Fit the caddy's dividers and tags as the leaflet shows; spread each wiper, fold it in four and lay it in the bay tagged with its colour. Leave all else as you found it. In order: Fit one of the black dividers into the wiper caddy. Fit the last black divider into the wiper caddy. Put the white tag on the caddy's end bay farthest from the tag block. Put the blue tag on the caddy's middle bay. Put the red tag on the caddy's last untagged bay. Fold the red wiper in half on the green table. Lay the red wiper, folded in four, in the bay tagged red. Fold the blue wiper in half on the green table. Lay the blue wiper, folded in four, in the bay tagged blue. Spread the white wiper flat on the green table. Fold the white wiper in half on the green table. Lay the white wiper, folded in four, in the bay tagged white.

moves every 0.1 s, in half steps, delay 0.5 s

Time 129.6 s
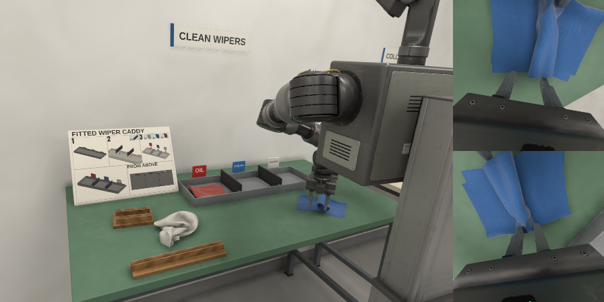C516 R612636567500600500408500539022e662530568 L600638537505599513592500461050e541544519

R453474497495552504500 L395488515494548505500
R447488492495558504500 L391494517495548504500e417466481
R443496487495560504500 L394496520495550504500
R441500483496558501500 L396498524497550502500
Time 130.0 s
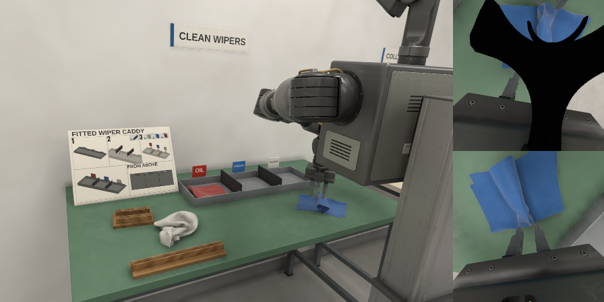C516 R612628567499600500409499542022e663524569 L596625537506599512590500455036e536535521

R439504480497558500500 L398502530498552504500
R438508476499556498500e438520486 L397508535498552504500
R438512473500554497500e435518483 L399512538498554504500
R447510474502548499500 L407512538498550504500
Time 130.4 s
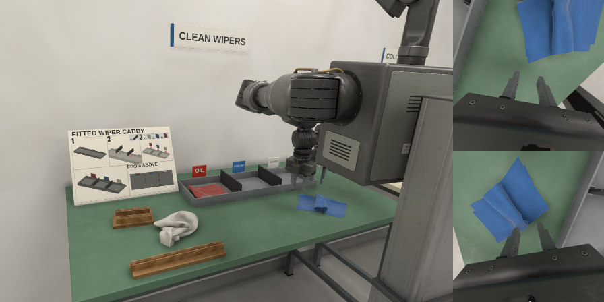C516 R603622567496600498428499570036e659524569 L576622541505600507571501430036e520528519

R458508479502538499500 L419510534500546503500
R475504489502524499500 L443506524501532502500
L474502512501516502500
R499500498
